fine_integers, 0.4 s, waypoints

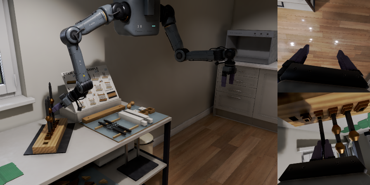R -50 -655 166, -48 -68 -56, 82 -58 0, 12. L 550 331 276, 0 0 -100, 0 100 0, 94. Camera 1301 -1176 698, -71 64 -30, 67 74 0
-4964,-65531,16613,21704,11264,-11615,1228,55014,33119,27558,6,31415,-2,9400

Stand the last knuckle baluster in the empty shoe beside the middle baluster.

-5193,-65779,16195,21722,11253,-11588,28,55032,33132,27525,-59,31415,1,9400
